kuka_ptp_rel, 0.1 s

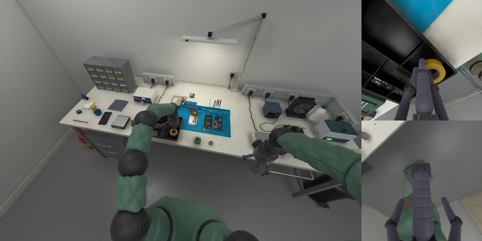R joints 9 -5 17 118 -26 50 8, 378 -290 296, 0 0 -100, 0 -100 0, 102. L joints 5 63 9 58 -26 51 -6, 676 202 50, 0 0 -100, -31 -95 0, 17. Torso joints 290. Camera 51 15 956, 62 13 -77, 20 -98 0

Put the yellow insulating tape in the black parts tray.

L: PTP_REL {A1 0.13, A2 0.66, A3 0.01, A4 -0.51, A5 -0.08, A6 -0.19, A7 -0.01}
L: GRIP(12.0)
